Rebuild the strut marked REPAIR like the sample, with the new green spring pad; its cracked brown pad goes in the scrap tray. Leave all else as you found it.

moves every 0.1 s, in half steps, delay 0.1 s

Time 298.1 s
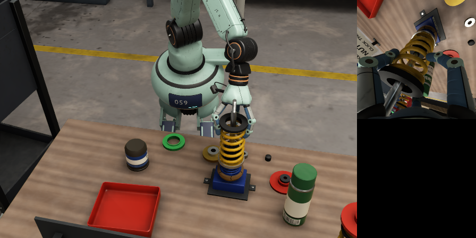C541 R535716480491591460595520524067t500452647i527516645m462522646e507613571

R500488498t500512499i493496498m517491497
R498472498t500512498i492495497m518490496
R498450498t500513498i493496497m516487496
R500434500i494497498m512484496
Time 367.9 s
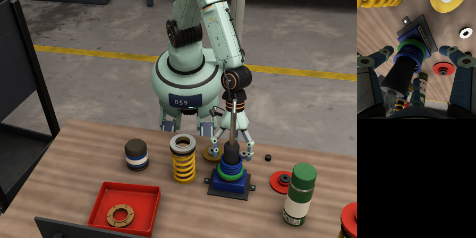C541 R536741484497595469596512526109t500437647i554531646m446531646e511621558

R492432565494510504500t500498500
R470436560489516509500
R447444550485522511500
R428454535483524511500
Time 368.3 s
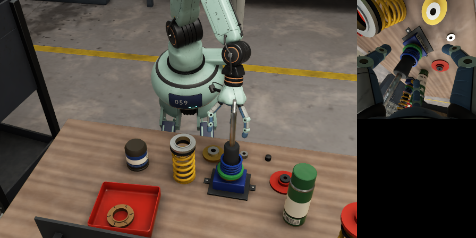C541 R530726499488592462597519513116t500434647i557533646m443533646e504610578

R413466522483526511500
R406482510483524511500
R408496498485520511500
R423510489491514509500
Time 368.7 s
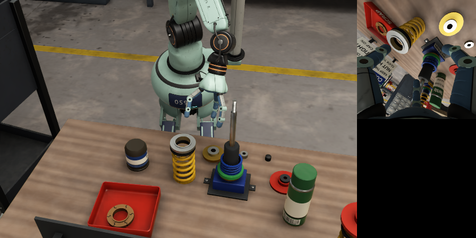C541 R512721502476586454597525496116t500434647i557533646m443533646e499607586

R443522484494508504500
R465528484
R485526487
R495514492
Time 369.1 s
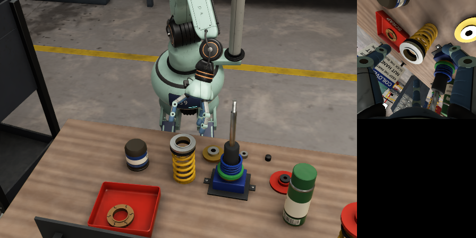C541 R501725499471583453596528490116t500434647i557533646m443533646e499608583

hold
R500500500
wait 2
R496514494
R493528488
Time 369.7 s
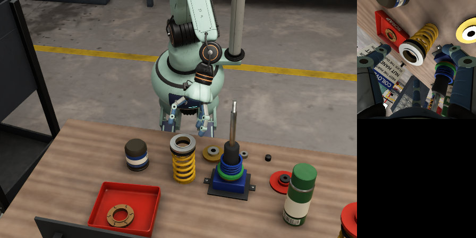C541 R501726498471583453596528490116t500434647i557533646m443533646e500609581

R489542481
R487548479t500503500i499499500m501499500
R489542483t500506500i494497501m506496501
R491530487t500504500i496498500m504498500
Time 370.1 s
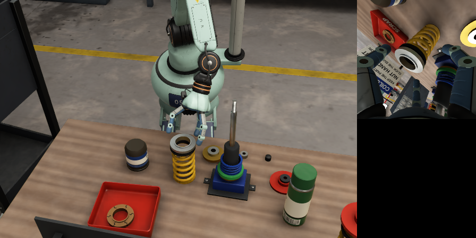C541 R499735494471583453596528490116t500434647i557533646m443533646e501612572

R495516492t500503501i496497501m504497501
R500504498t500499500i500500499m500500499
Rt500501500i496498500m504498500
Rt500502500
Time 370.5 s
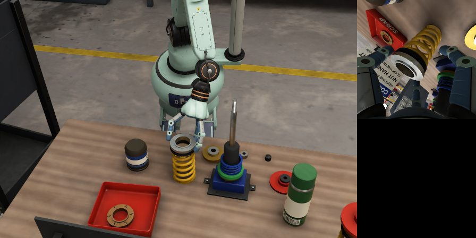C541 R498739492471583453596528490106t500438647i553530647m447530647e502614568

Rt500511500i489494500m511494500
Rt500511500i490494500m510494500
Rt500501500i490494500m500499500
Ri500499500m503496500
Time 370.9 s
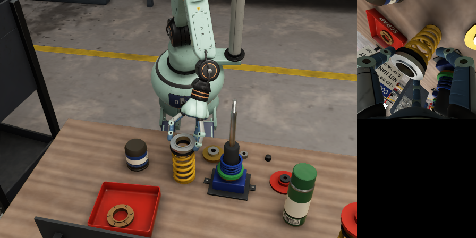C541 R498739492471583453596528490091t500444647i543525647m453529647e502614568

Rt500503500i497498500m508493500
Rt500508499i495497499m512491499
Rm510493499
Rt500514499i491495498m513490498
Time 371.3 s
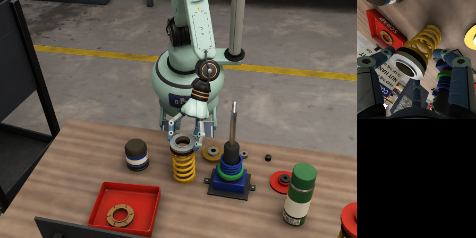C541 R498739492471583453596528490088t500442647i540523647m455528647e502614568

Rm512488499
hold
R500498500i498499500m511486499
R500484500
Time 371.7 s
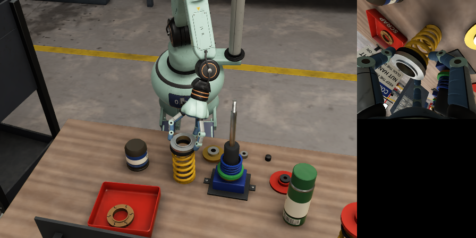C541 R498739492471583453596528490081t500444646i532518645m456529646e502614568

R500466500
R502442502
R504422502500498500500m510485499
R510406505500494500500
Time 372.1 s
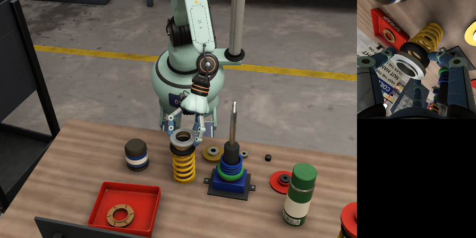C541 R498731492471583453596528490080t500444646i531518645m456529646e501611574

R518398507500490500500
R527396508500486502500
R533398508500484502500m510484498
R542402505500482500500
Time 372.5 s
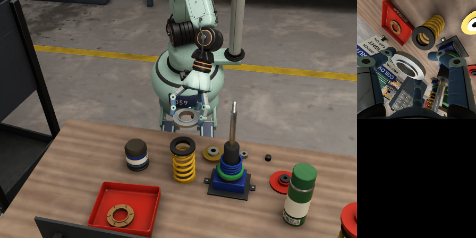C541 R502709494474583450596528496080t500444646i531518645m456529647e496606592

R550406503500482500500
R560412496498482500500
R567422487498482500500
R576434473500484500500m509484498
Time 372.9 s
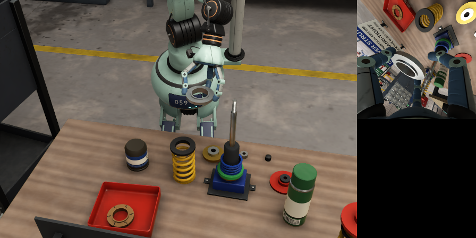C541 R513688495480582447595528509080t500444646i531518645m456529647e492605602

R580448461500488500500
R573472449500490500500
R559494446
R537514457498496498500
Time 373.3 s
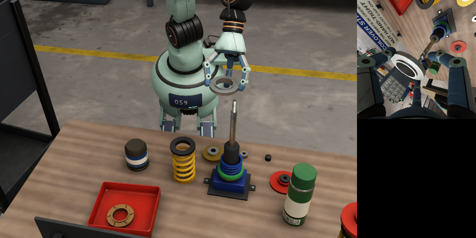C541 R530677487486582445594529519080t500444646i531518645m455528647e495606594

R518532475
R505550490
R500568498
R498588500
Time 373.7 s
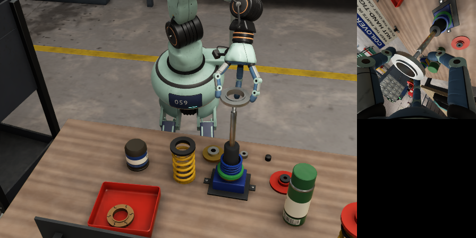C541 R535683480487582444594528520081t500444646i531518645m455528646e500607586

R500602502
R500608502
R500606502
R500596500
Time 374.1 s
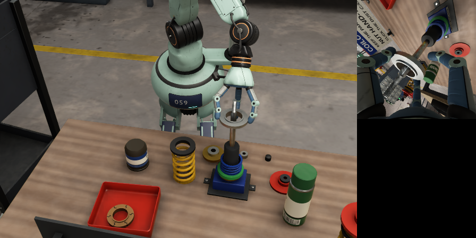C541 R535708480487582444594528520081t500444646i531518645m455528646e505611576

R500580500
R498560502
R498538502
R500518500
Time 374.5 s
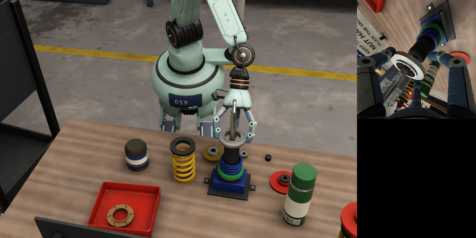C541 R535723480487582444594528520081t500444646i531518645m455528646e509614570

hold
hold
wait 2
R500506502502500500500
R500514502504500500500
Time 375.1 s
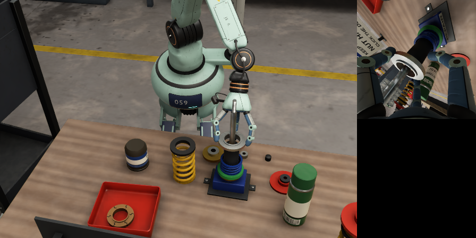C541 R535726480487582444594528520081t500444646i531518645m455528646e509615568

R500518502504500500500
R500516502
R500512500502500500500
R500512500
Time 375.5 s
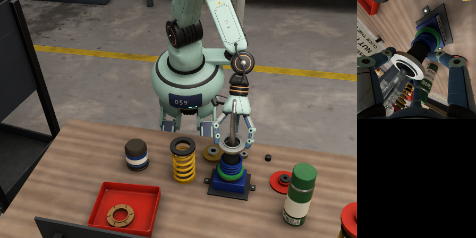C541 R535729481487583446594528521081t500444646i531518645m455528646e510616567

R500512500
R500510500
R500506500
hold
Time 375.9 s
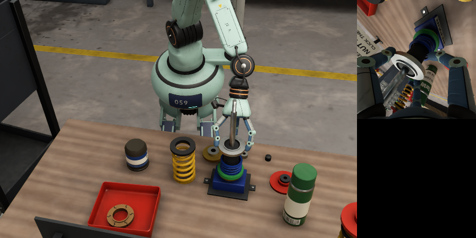C541 R535732481487584447594527521081t500444646i531518645m455528646e511617565

hold
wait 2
R500510500
R500524502
R500532502
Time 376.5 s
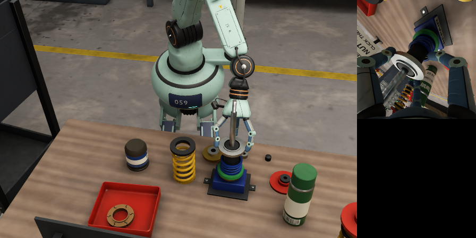C541 R535733481487584447594527521081t500444646i531518645m455528646e511617565

R500534500
R500536500
R500536502
R500528500
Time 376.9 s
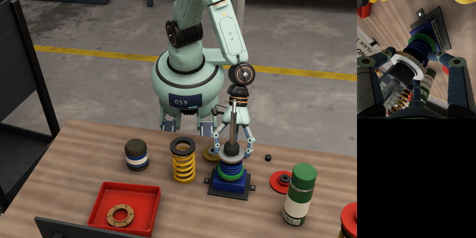C541 R535742481487584447594527521081t500444646i531518645m454528646e514621559

R500518500
R500512500
R500510502t501509500m509491499
Rt500503500m503497500
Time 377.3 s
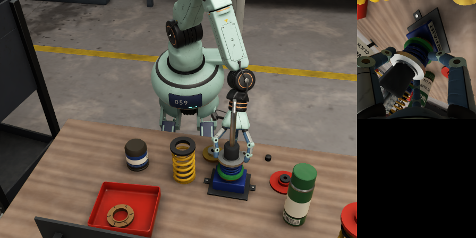C541 R535745481487584447594527521081t500444646i531518645m454527646e515623557

R500504500500500498500t500499500i501501500m500501500
Rt500497500i503502500m498502500
Rt500495500i505503500m496502500
Rt500487500i522513501m488506500
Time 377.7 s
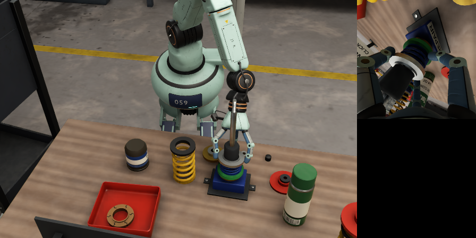C541 R535746481488584446594527521084t500442646i532518645m452529646e515623557

Rt500491500i521512501m491504500
Rt500499500i517510501m496501500
hold
Ri503502500
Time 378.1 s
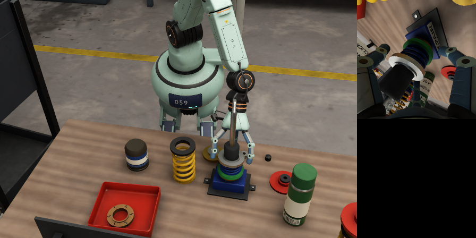C541 R535746481488584447594527521113t500432646i552530646m443533647e515623557

hold
hold
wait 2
R500504498504500500500
R500508496510500499500
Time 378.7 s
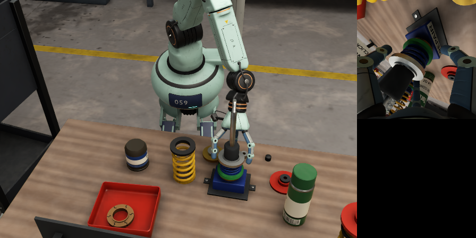C541 R535746481488584448594527521112t500436646i555532646m444532647e515623557

R500510496512500497500
R500510496512500497500t500505500i497498500m505497500
R500510496510500497500t500504501i495497501m505497501
R500510496510500497500t500504500i497498500m504498500
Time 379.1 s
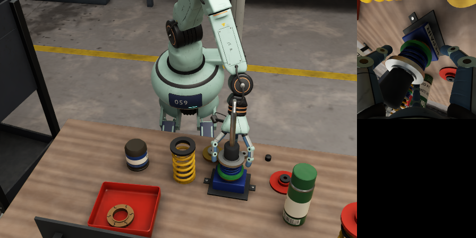C541 R535748480489588454594523523108t500438646i554531646m446531647e515624555

Ri496498500m504498500
Ri500500499m500500499
Rt500501500i496498500m504498500
Rt500503500i496498500m504498500
Rt500511500i489494500m511494500
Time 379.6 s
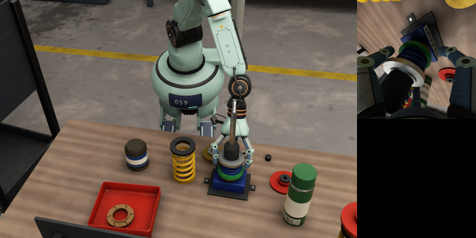C541 R535749480490590457595522524099t500441647i549529646m451529646e515625554

Rt500511500i490494500m510494500
Rt500497500i490494500m510494500
R502500500t500494500i490494500
Rt500499500i498498500m502498500
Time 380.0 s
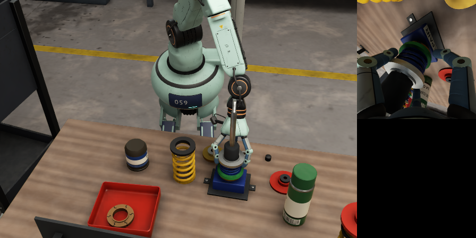C541 R535749480490590457595522524080t500445647i538522647m461523647e515625554

Rt500509500i496497499m503497499
Rt500510500
Rt500512500i494497499m507494499
Rt500509499i495497499
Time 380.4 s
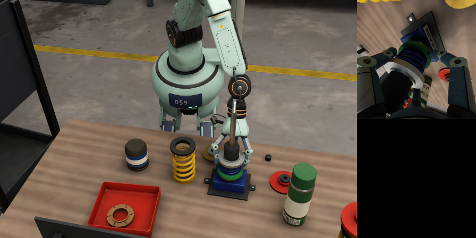C541 R535749480490590457595522524075t500447647i534519646m462523646e515625554

Rm508493499
hold
Rm507492499
R502500498
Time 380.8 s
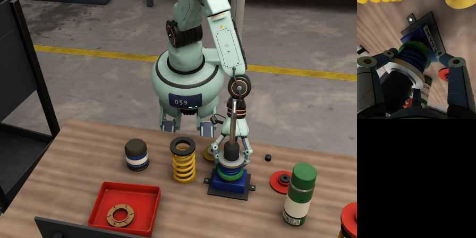C541 R535749480490590457595521523071t500449646i531517645m462522646e514625554

R500500496
hold
R500500500
Rt500503500i499499500m503496500
R502498500t500499500i500499500m501500500
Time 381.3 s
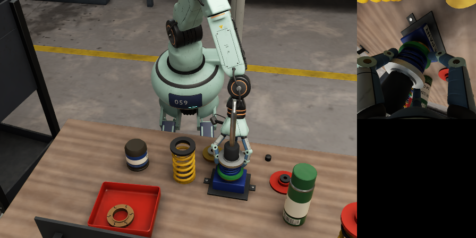C541 R535749480490590457595521524071t500449646i531517645m463523646e514625554

Rt500498500i502501500m498501500
Rt500496500i504502500m496502500
Rt500491500i515509501m488506500
R500500500t500482500i522514501m482509500
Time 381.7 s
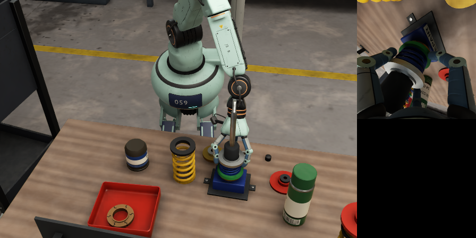C541 R535749480490590457595521524076t500446646i532518645m461524647e514625554

Rt500482500i519512501m486507500
Rt500494500
Rt500506500
Ri502501500
